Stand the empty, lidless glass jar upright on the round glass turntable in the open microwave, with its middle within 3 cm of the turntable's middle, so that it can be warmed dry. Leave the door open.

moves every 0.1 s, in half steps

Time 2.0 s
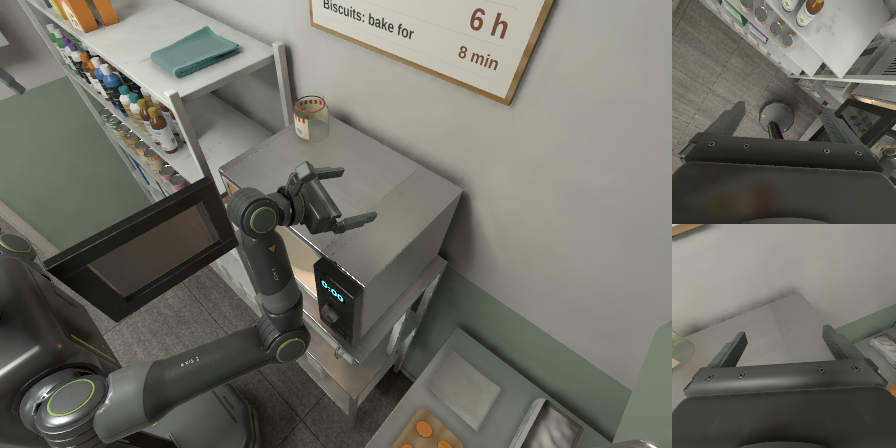C553 R506621365578536552550514415110e469670309 L299609435523596516596480481110e249599379

R448476590494494500500
R442478586494494500500
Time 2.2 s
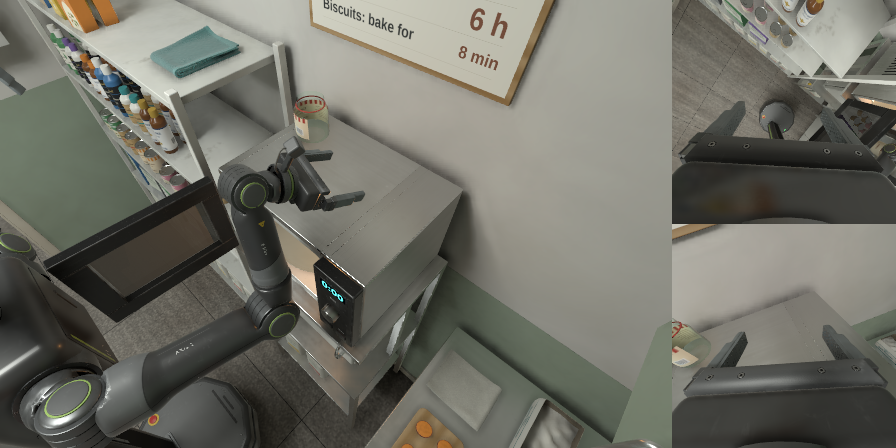C553 R501618376577537552552512415110e462667321 L299609435523596516596480481110e249599379

R441480585494494500500
R440480583493494501500
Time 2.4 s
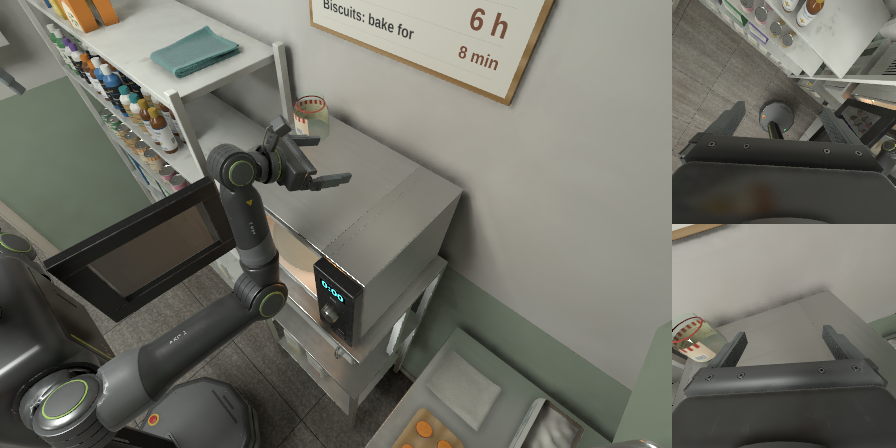C553 R496617383576538553553510416110e456664330 L299609435523596516596480481110e249599379

R440480583493494504500
R439484582491494505500
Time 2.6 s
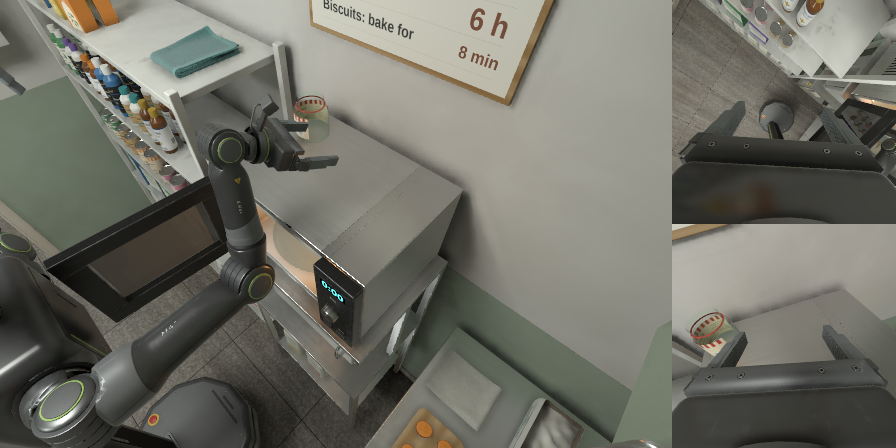C553 R487614396574542553555508417110e449660337 L299609435523596516596480481110e249599379

R439488582490494503500
R440490583490496503500
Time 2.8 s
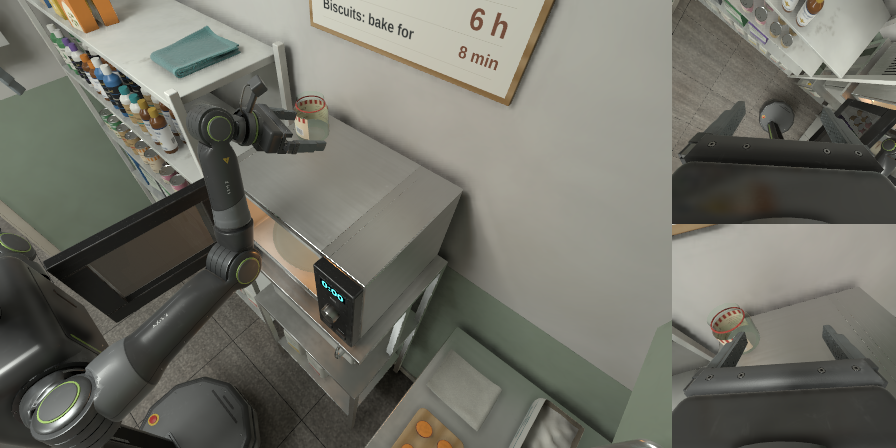C553 R481613406572545553557505418110e441655343 L299609435523596516596480481110e249599379

R441494585491496505500
R444500582491494505500
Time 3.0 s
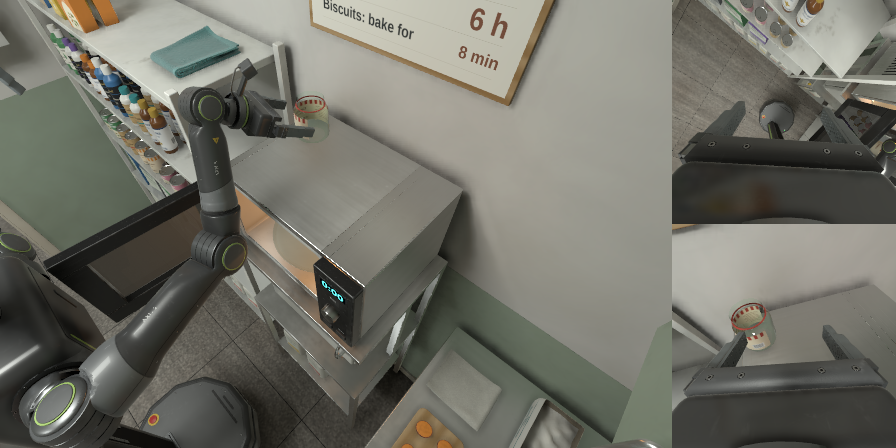C553 R474613416570549552558503419110e434649347 L299609435523596516596480481110e249599379

R447506577493494504500
R460508561493496504500
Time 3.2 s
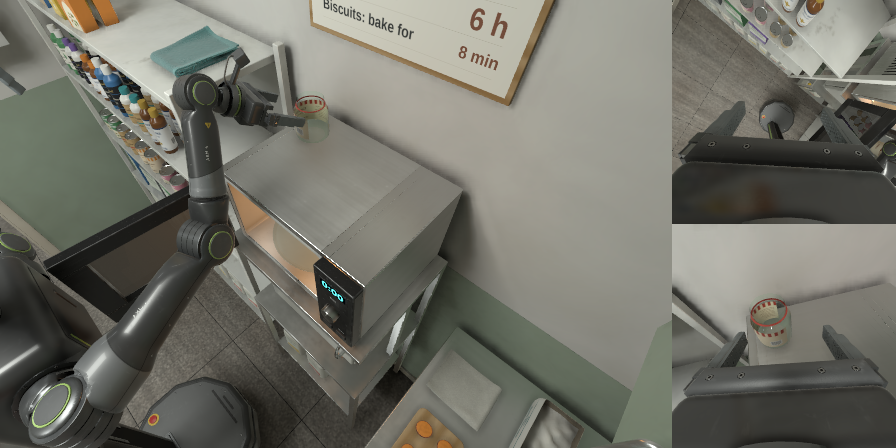C553 R469614425569551551559501420110e428644350 L299609435523596516596480481110e249599379

R474506541
R487504519498498501500
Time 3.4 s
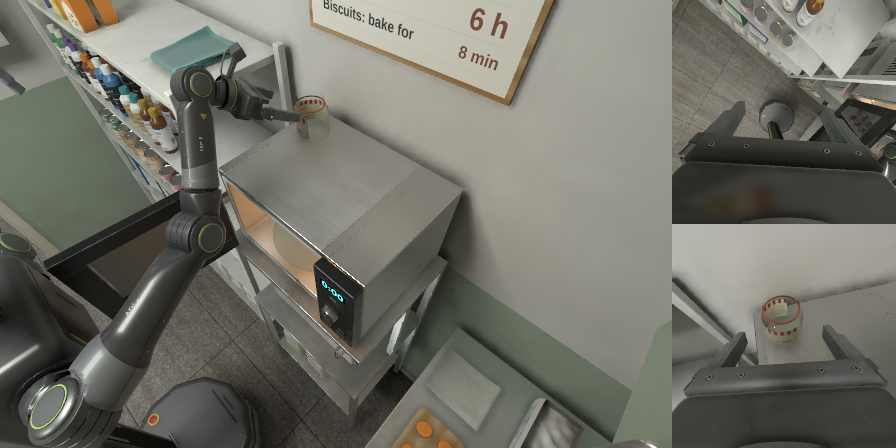C553 R466615429568553551560500420110e424640351 L299609435523596516596480481110e249599379

hold
hold
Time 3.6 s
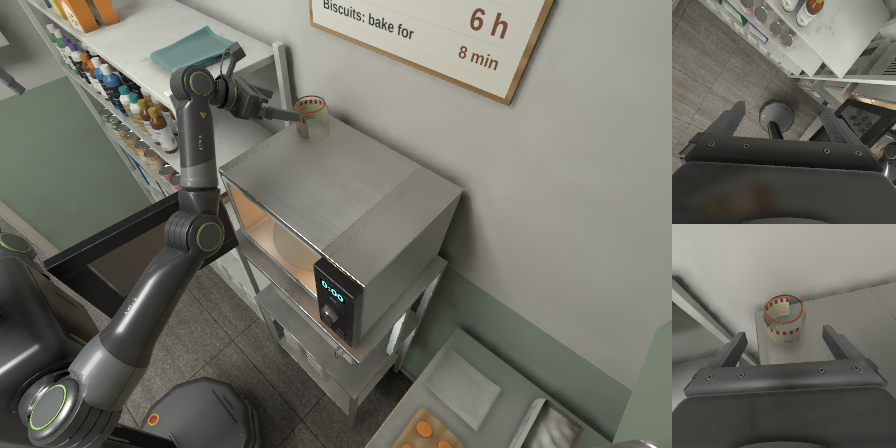C553 R466615429568553551560500420110e424639351 L299609435523596516596480481110e249599379

hold
hold
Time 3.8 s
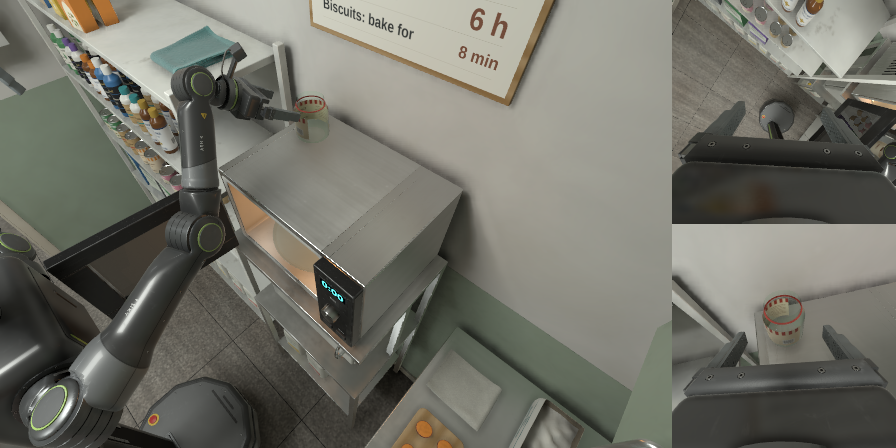C553 R467615429568553551560500420110e424639351 L299608435523596516596480481110e249599379

hold
hold
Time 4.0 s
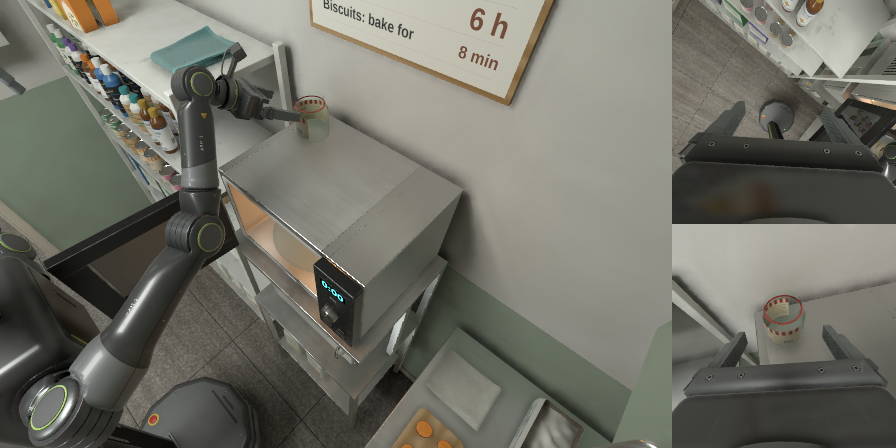C553 R466615429568553551560500420110e424639351 L299609435523596516596480481110e249599379

R498496491
R499496490
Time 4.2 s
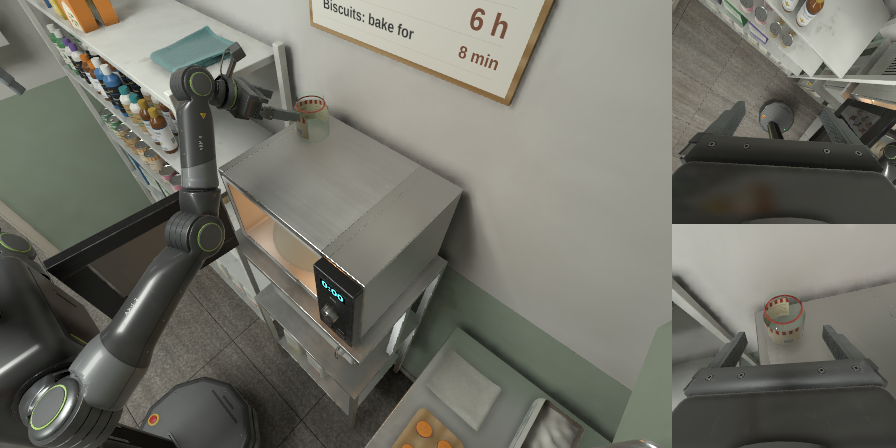C553 R466615429568553551560500420110e424639351 L299609435523596516596480481110e249599379

hold
hold
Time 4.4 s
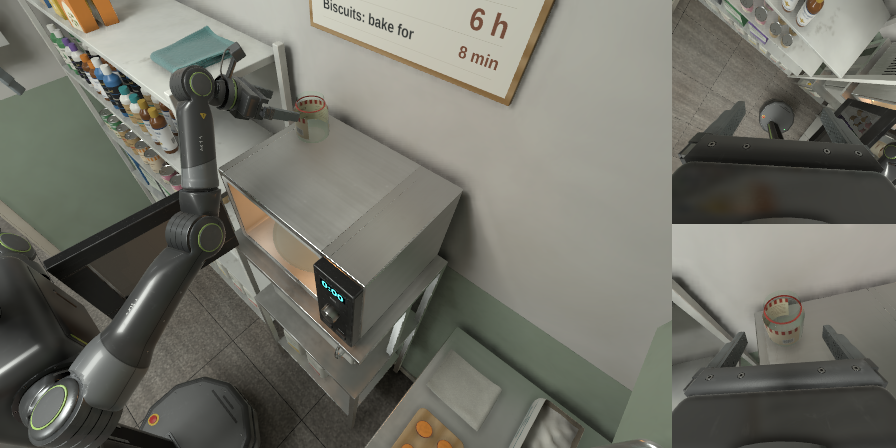C553 R466615429568553551560500420110e424639351 L299609435523596516596480481110e249599379

hold
R508506503503504497500
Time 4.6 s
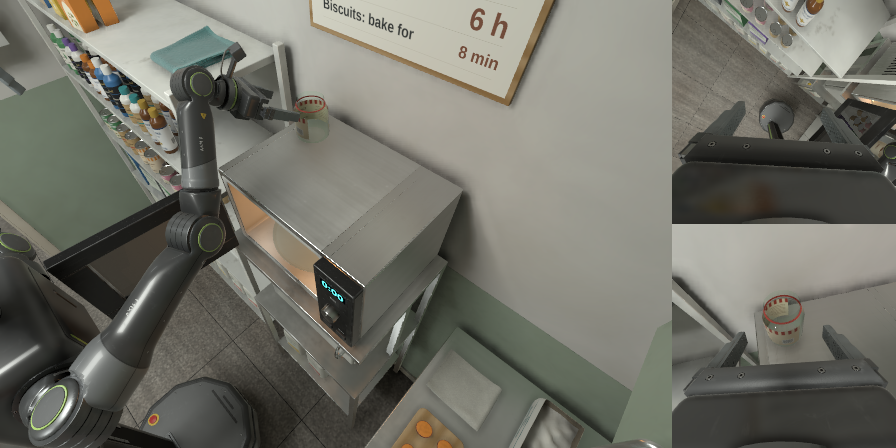C553 R467615429568552551560500420110e424639351 L299609435523596516596480481110e249599379

R519514513506510495500
R533530527508518491500
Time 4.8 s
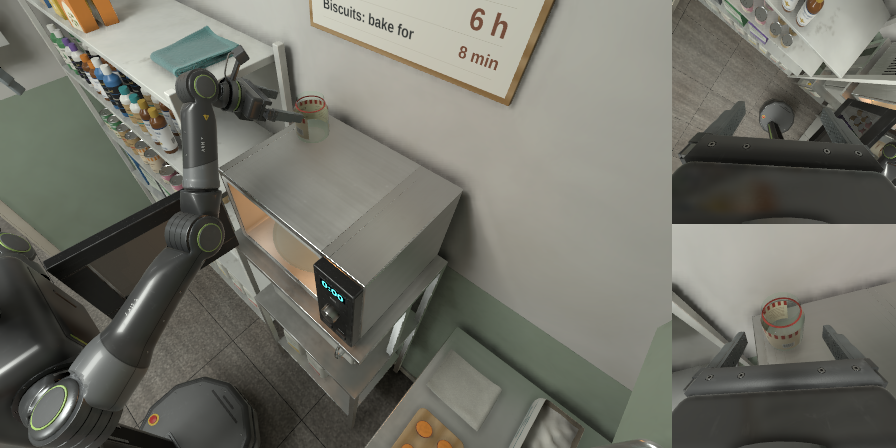C553 R469617431572550549556501417110e423640351 L299609435523596516596480481110e249599379

R545542537510522487500
R553550537510518484500
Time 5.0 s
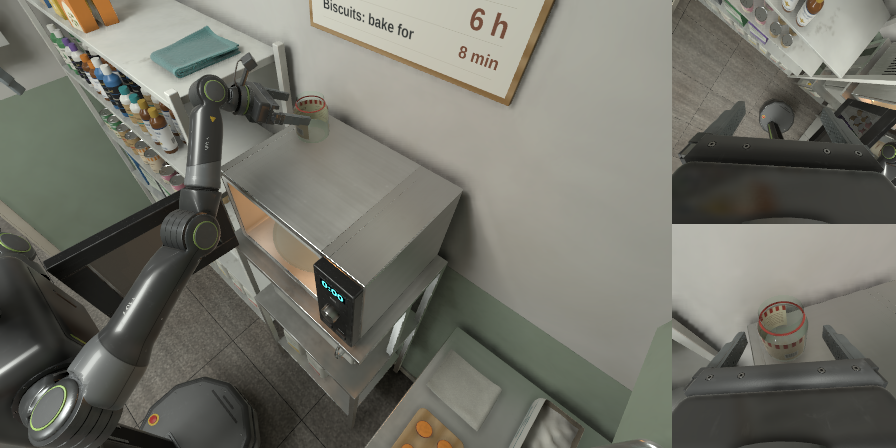C553 R473621435577546545550501413110e421640352 L299609435523596516596480481110e249599379

R552552529508514482500
R540546519508510485500
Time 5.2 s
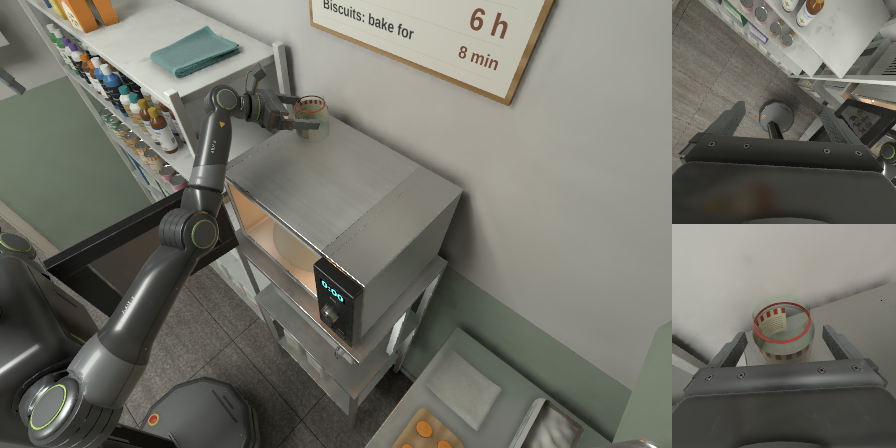C553 R479627439582539541545500411110e420640352 L299609435523596516596480481110e249599379

R528536508506504489500
R520528501505502490500
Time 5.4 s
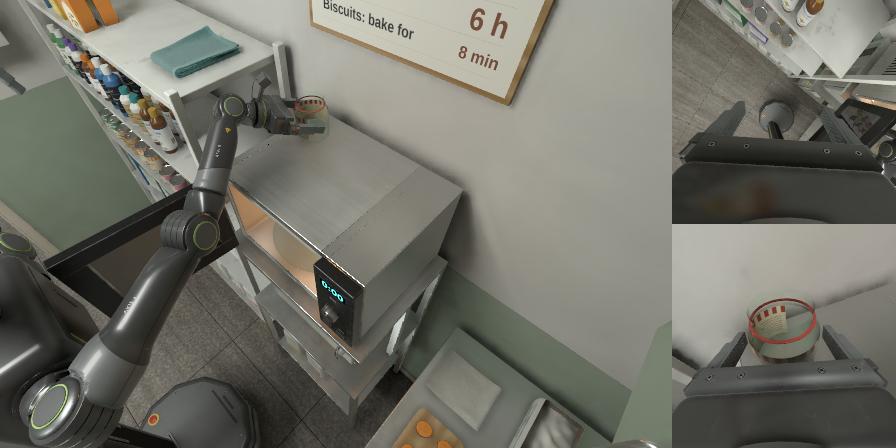C553 R483631441584535541543500410110e420642353 L299609435523596516596480481110e249599379

R514524498503502492500
R507512496
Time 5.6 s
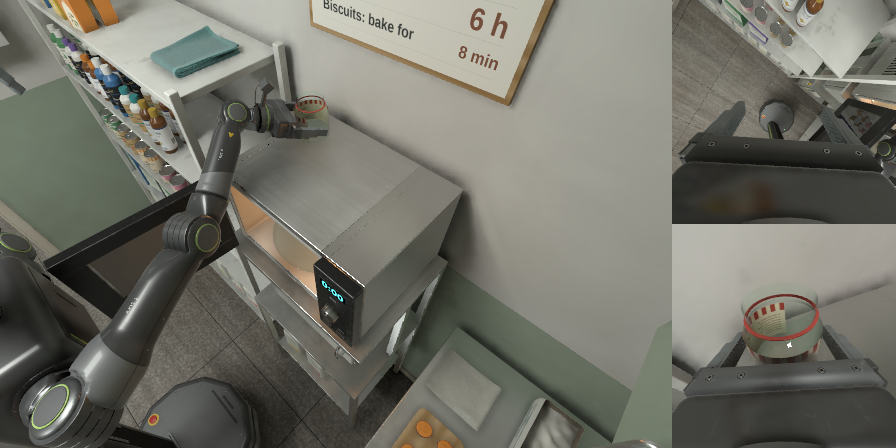C553 R485634442586532540543500410110e420644353 L299608435523596516596480481110e249599379

R502504493502500499500
hold
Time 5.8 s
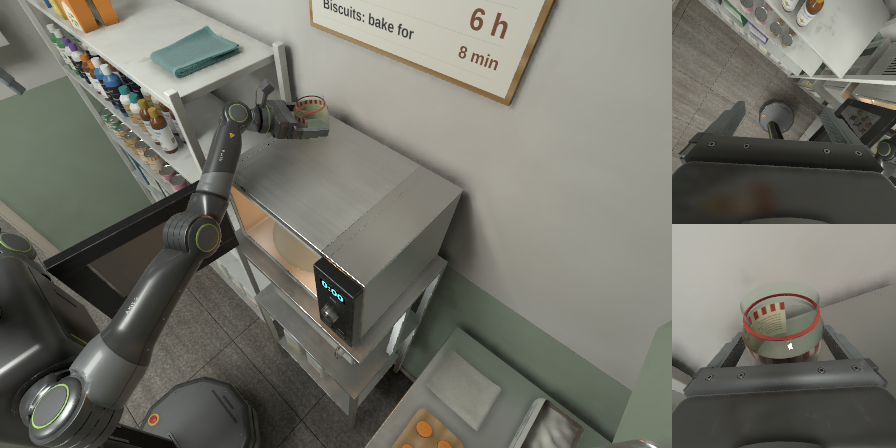C553 R485634442586531541543500410110e420644353 L299609435523596516596480481110e249599379

R499500490500500500464
hold
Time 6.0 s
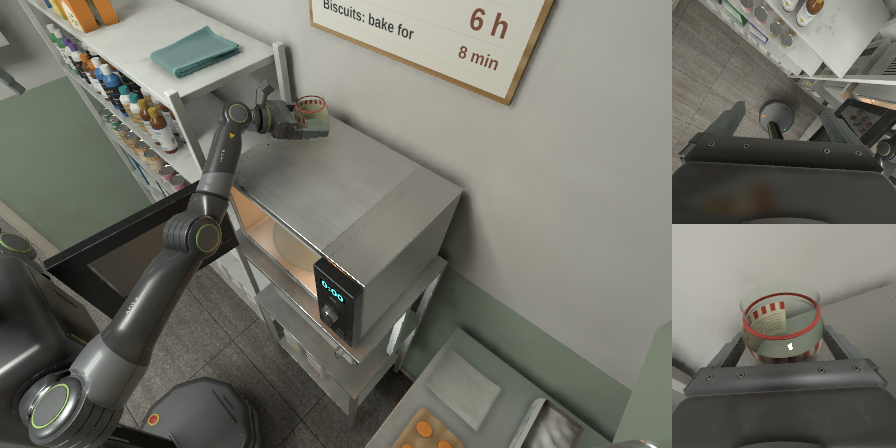C553 R485634442586531540543500410110e420644353 L299609435523596516596480481110e249599379

hold
R498500491
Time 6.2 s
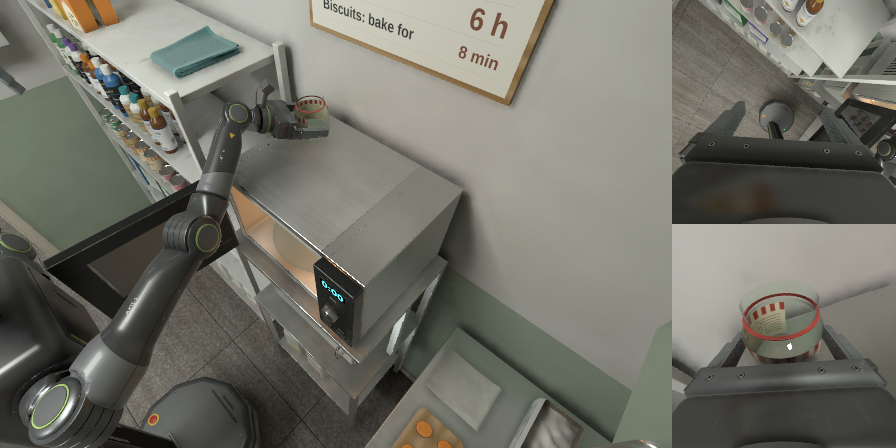C553 R485634442586531540543500410102e420644353 L299609435523596516596480481110e249599379

hold
hold
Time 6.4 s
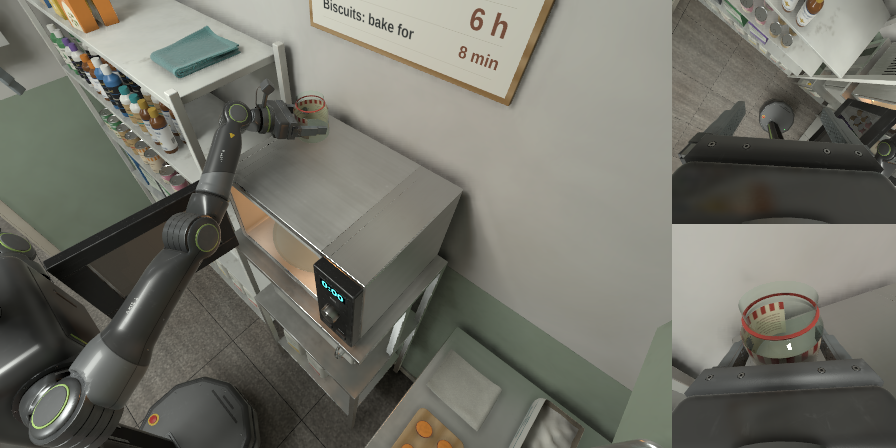C553 R485634442586531540543500409089e420644353 L299609435523596516596480481110e249599379

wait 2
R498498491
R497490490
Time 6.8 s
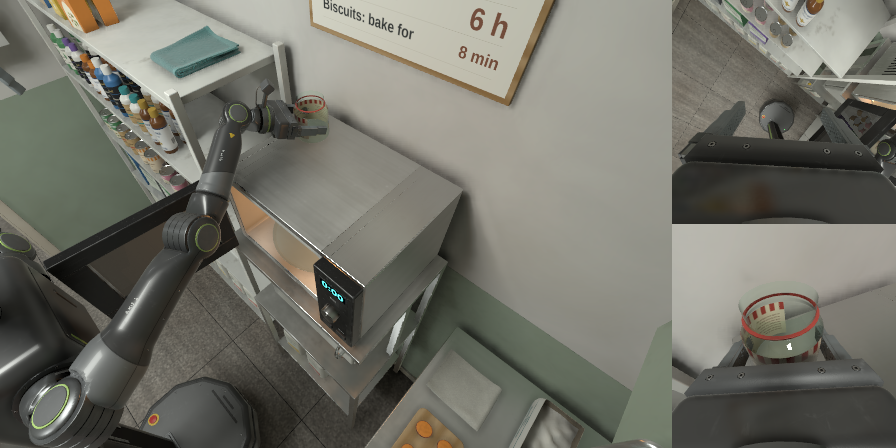C553 R485634442586531540542500409089e420644353 L299609435523596516596480481110e249599379

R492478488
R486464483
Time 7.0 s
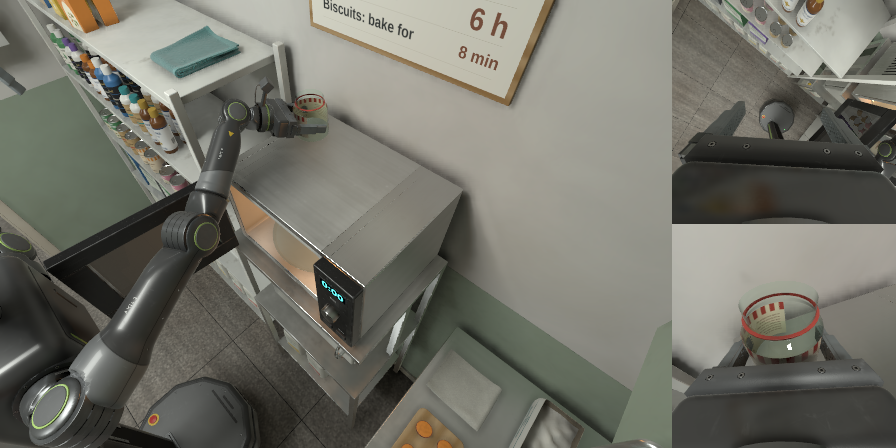C553 R485633442586531540543500410089e419642353 L299609435523596516596480481110e249599379

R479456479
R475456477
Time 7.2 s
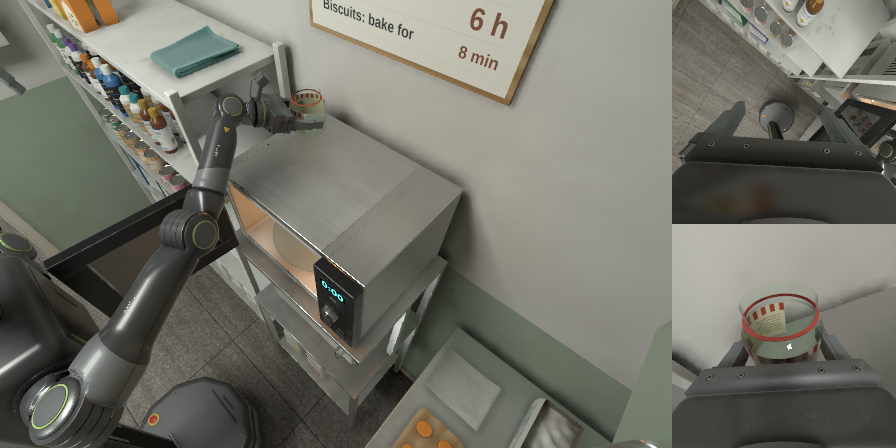C553 R482628441586531540543500410090e419641353 L299609435523596516596480481110e249599379

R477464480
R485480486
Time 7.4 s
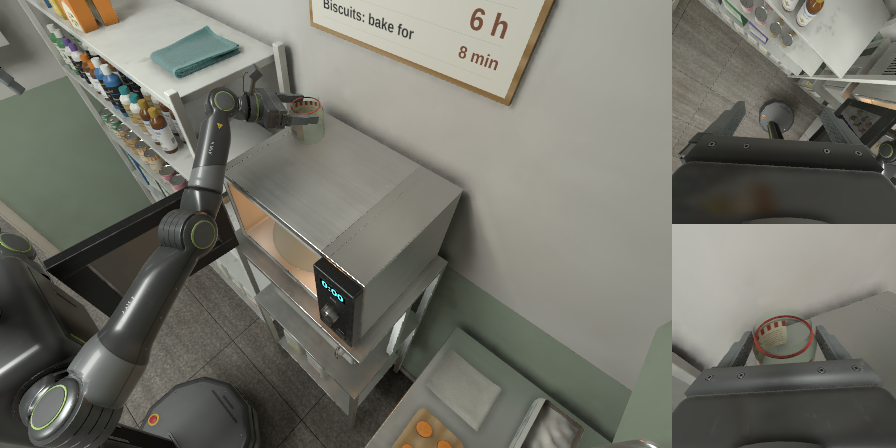C553 R480624439586531541543500410090e419641353 L299608435523596516596480481110e249599379

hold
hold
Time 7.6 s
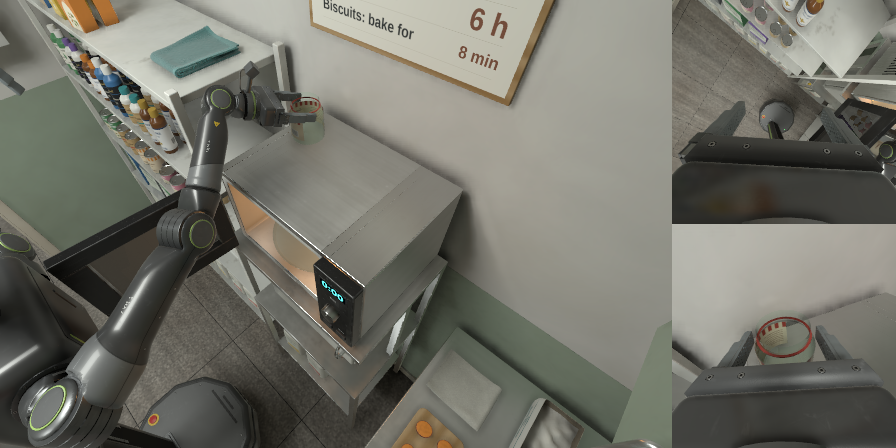C553 R479623439586531540543500410090e419640353 L299609435523596516596480481110e249599379

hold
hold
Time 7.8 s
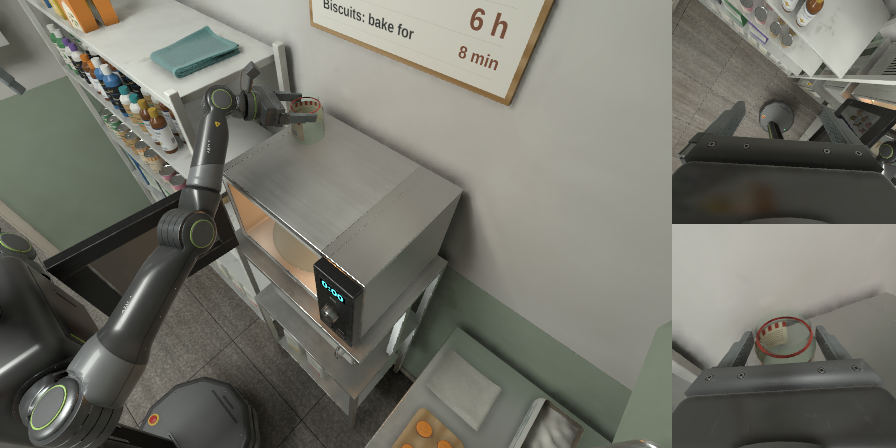C553 R479623439586531540543500409090e419640353 L299609435523596516596480481110e249599379

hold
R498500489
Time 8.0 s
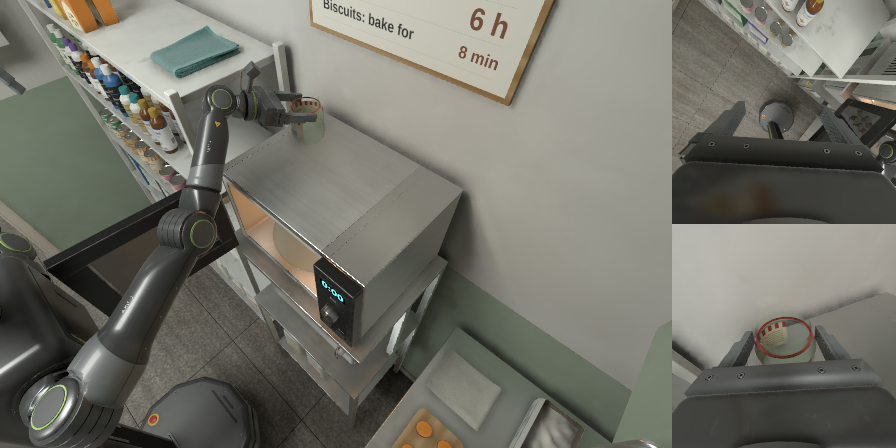C553 R479623439586531540543500409089e419640353 L299609435523596516596480481110e249599379

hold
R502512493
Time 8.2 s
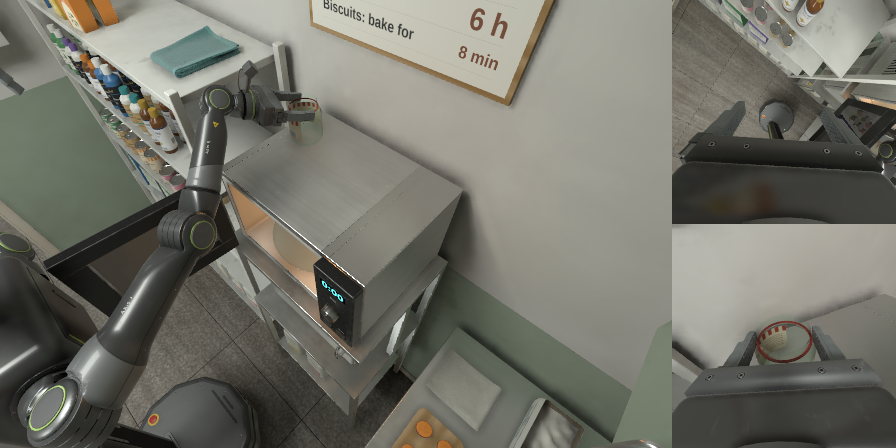C553 R479622438586530541543500410079e419641353 L298608434523596516596480481110e249599379

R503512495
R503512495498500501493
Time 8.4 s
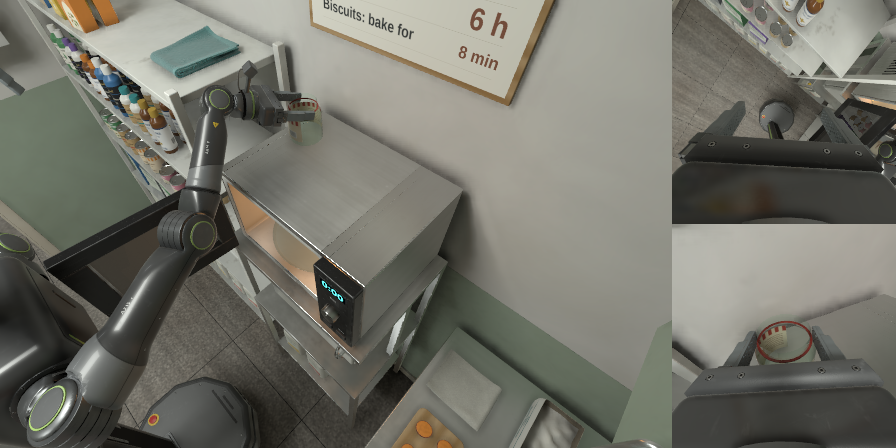C553 R479622438586530541543500410079e419641353 L299609435523596516596480481110e249599379

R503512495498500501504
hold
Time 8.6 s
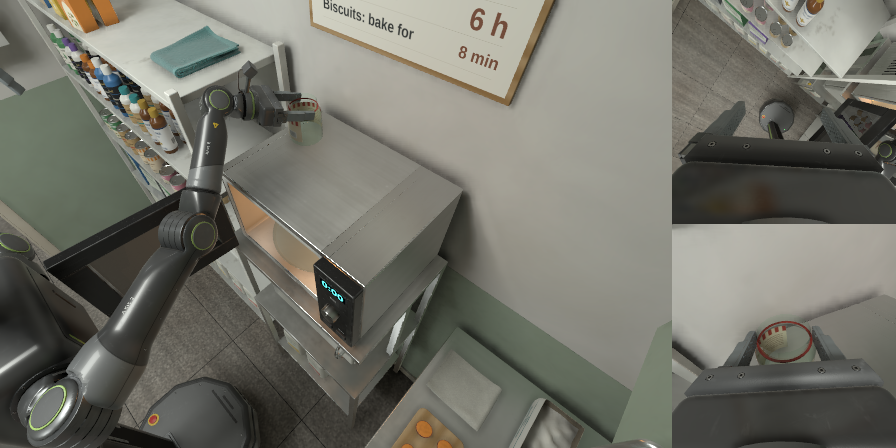C553 R479622438586529541543500410079e419642353 L299609435523596516596480481110e249599379

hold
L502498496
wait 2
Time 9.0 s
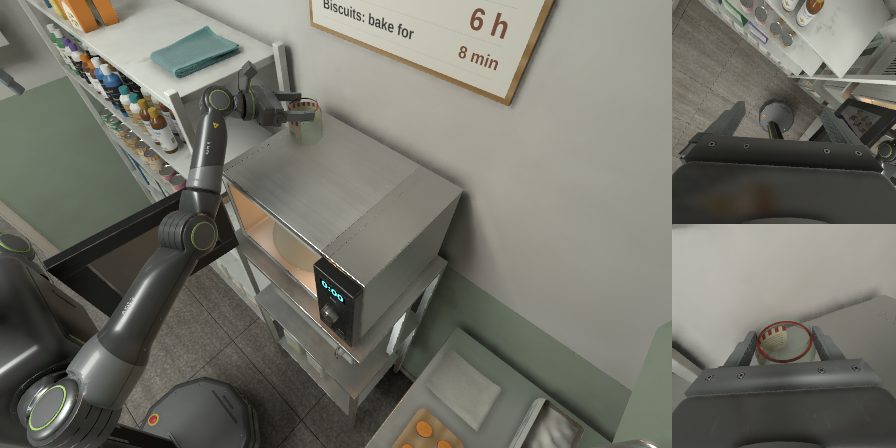C553 R479622438586529541543500410079e419642353 L299609435523596516596480481110e250599379

hold
R503512495498500504532
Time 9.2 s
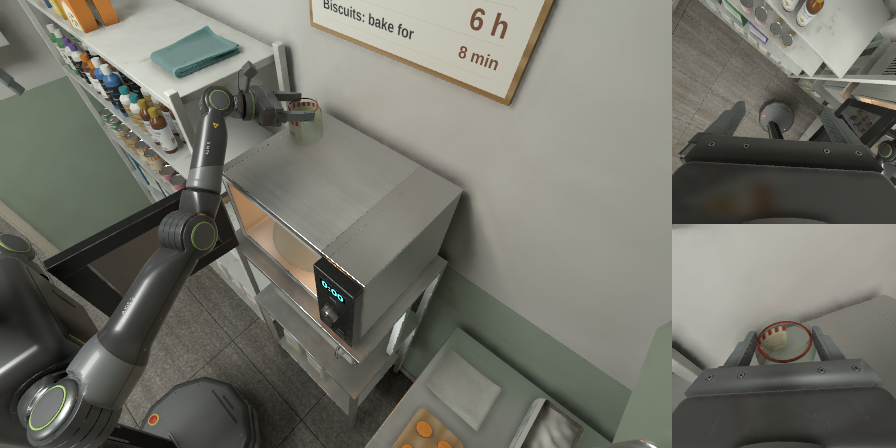C553 R479622438586529541543500410079e419642353 L299609435523596516596480481110e250599379

hold
hold
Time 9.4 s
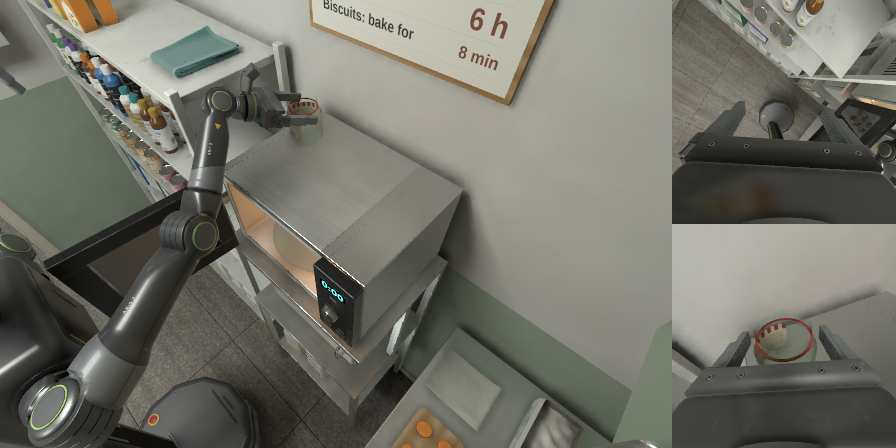C553 R480624439586531541543500410107e419642353 L299609435523596516596480481110e250599379

hold
hold
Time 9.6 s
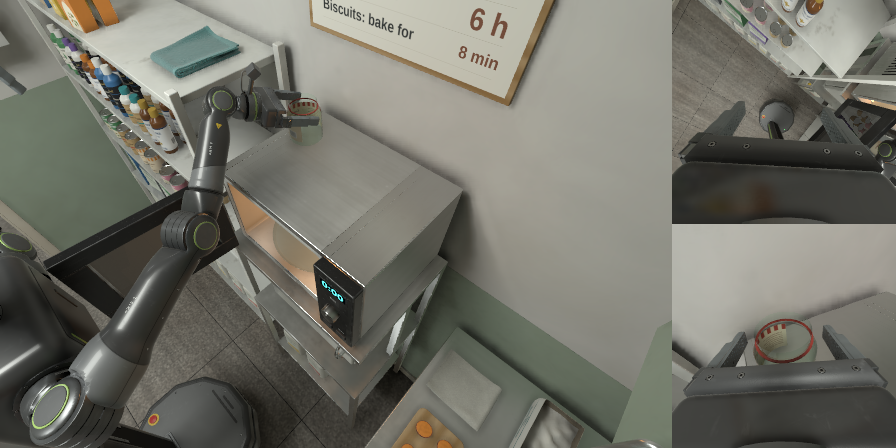C553 R480623439586531541543500410110e419642353 L299608435523596516596480481110e249599379

hold
R499500493
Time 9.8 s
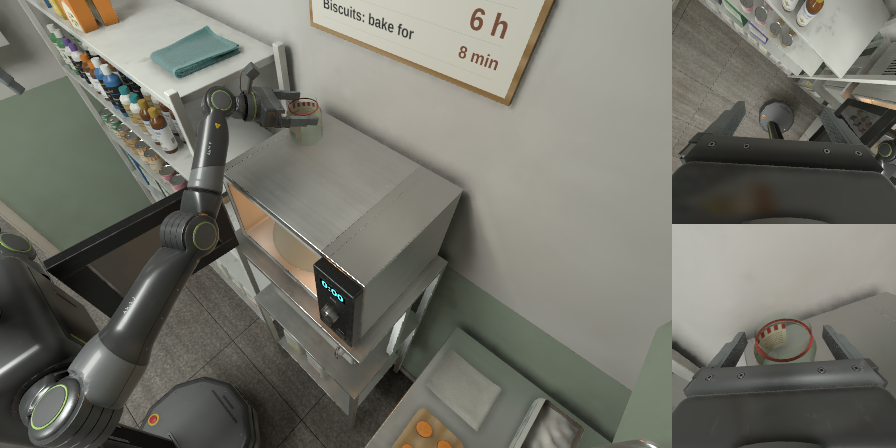C553 R479623439586531541543500410110e419642353 L299608435523596516596480481110e249599379

hold
hold
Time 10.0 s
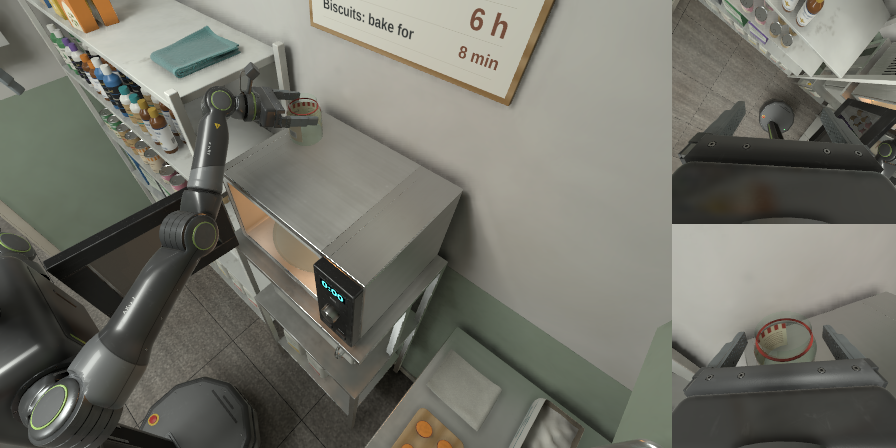C553 R479623439586531541543500410110e419642353 L299608435523596516596480481110e249599379

hold
R502512493500504500500
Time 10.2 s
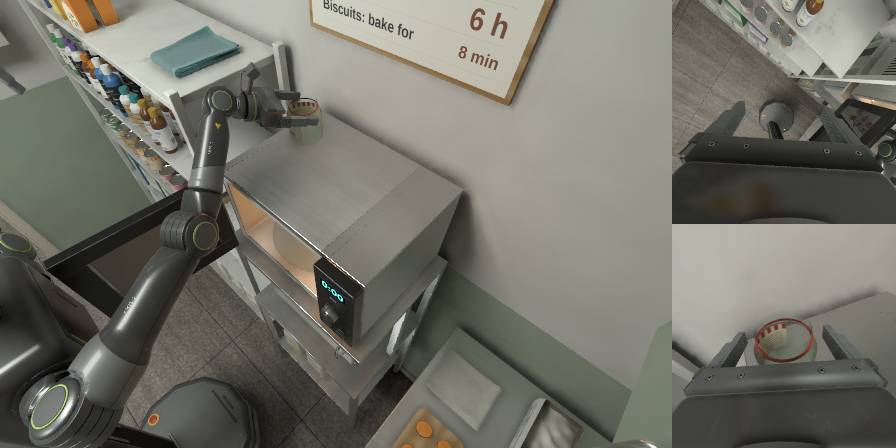C553 R479623439586531541543500410110e419642353 L299609435523596516596480481110e249599379

R503526492500506500500
R503534495500508500500
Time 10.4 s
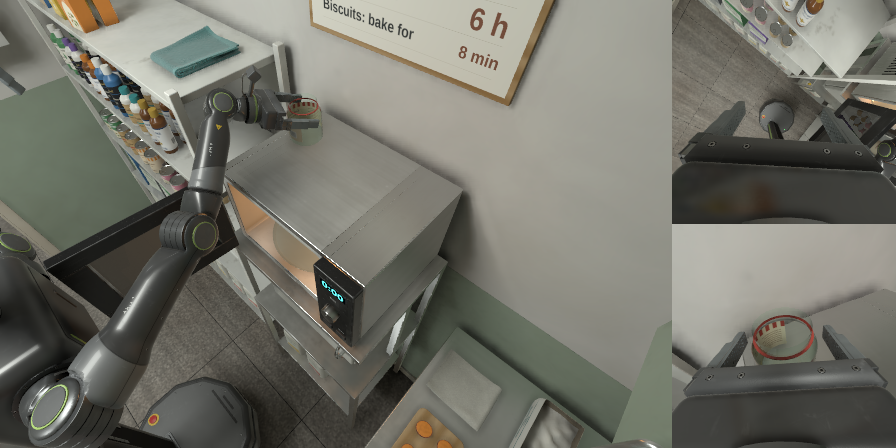C553 R480626439587531539541500409110e419643353 L299608435523596516596480481110e249599379

R503538495500508500500
R505534493500506500500
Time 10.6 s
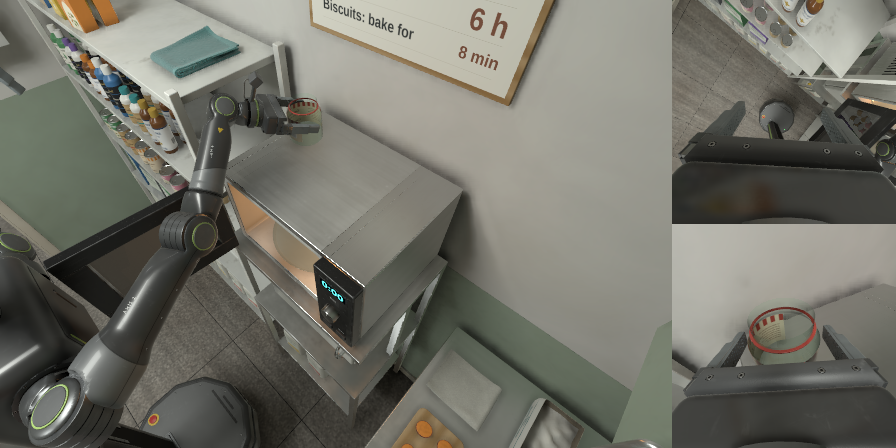C553 R480630439588531536538500407110e418644354 L299608435523596516596480481110e249599379

R503530492500506500500
R502516490
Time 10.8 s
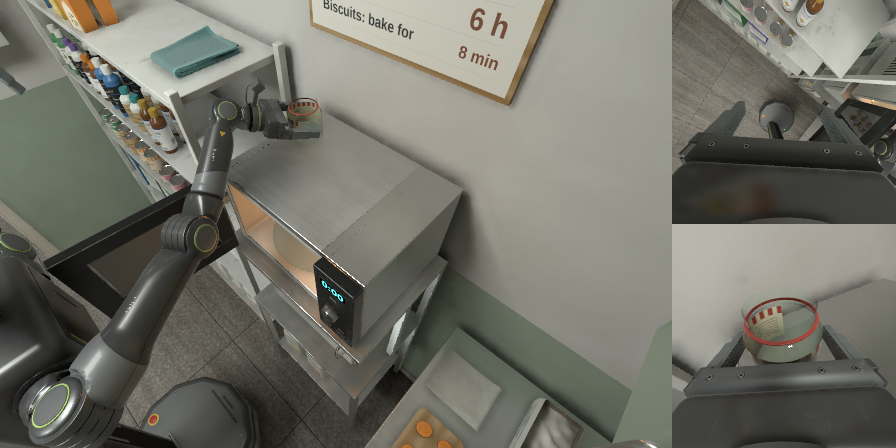C553 R481634439589531534536500407110e418646354 L299609435523596516596480481110e249599379

hold
hold
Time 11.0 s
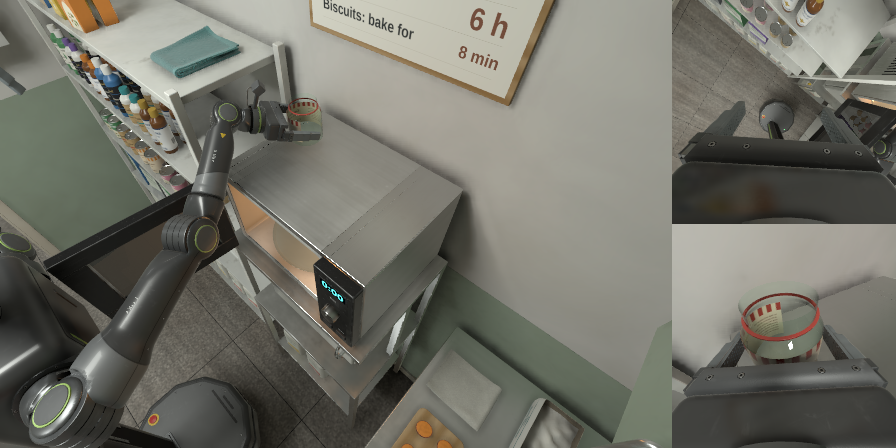C553 R481634439589531534535500406110e418647354 L299608435523596516596480481110e249599379

R498498491500500500464
hold
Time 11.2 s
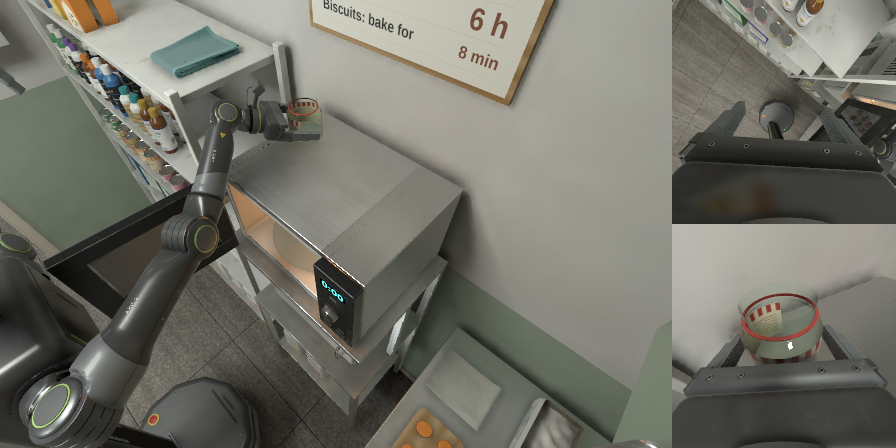C553 R481634439589531533535500406110e418646354 L299608435523596516596480481110e249599379

hold
hold
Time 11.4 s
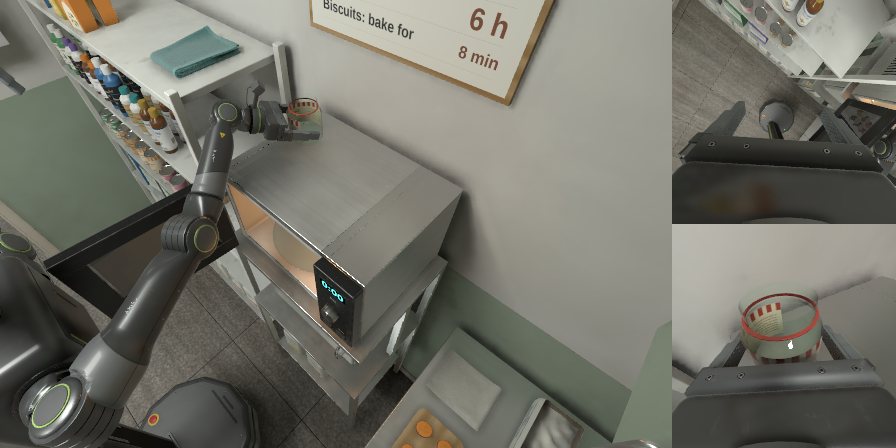C553 R481634439589531533535500406099e418646354 L299608435523596516596480481110e249599379

hold
hold
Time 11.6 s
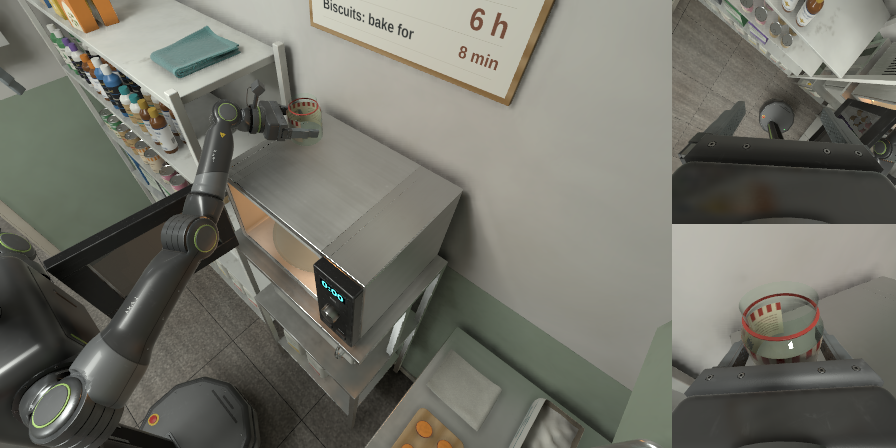C553 R481634439589531533535500406089e418646354 L299609435523596516596480481110e249599379

hold
R498490491
R494478490
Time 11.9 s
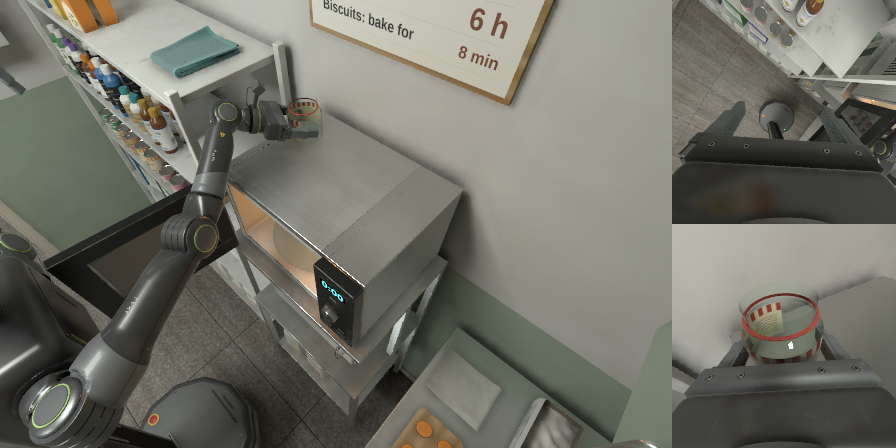C553 R481634439589531533535500406089e418646354 L299609435523596516596480481110e249599379

R485462486
R477456483
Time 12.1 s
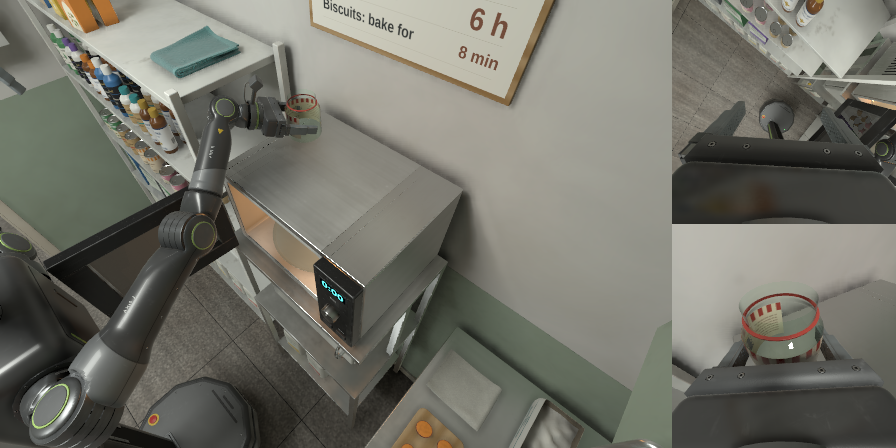C553 R480631439589531533535500406089e417643354 L299609435523596516596480481110e249599379

R473456481
R476462481
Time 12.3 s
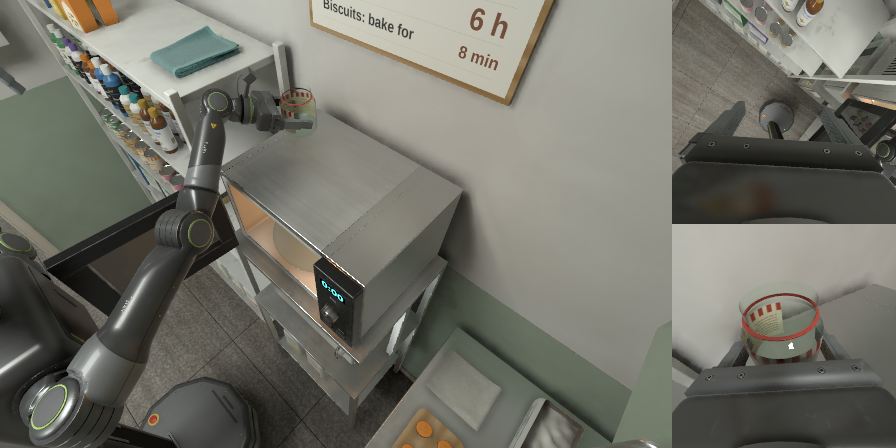C553 R477626438589531533535500406089e416641354 L299608435523596516596480481110e249599379

R485478486
hold
